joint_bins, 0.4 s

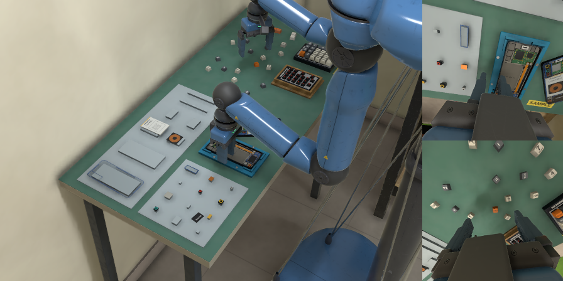R joints 2 26 78 0 -104 28, 589 -235 967, 0 0 -100, -50 -87 0, 94. L joints 1 -6 116 0 -110 3, 387 220 945, 0 -1 -100, 7 -100 1, 29. Torso joints 794. Base. Camera -253 1144 2128, 42 -57 -71, -80 -60 0

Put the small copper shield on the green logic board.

128 128 128 128 128 128 255 168 130 121 128 132 88 79 128 128 128 128
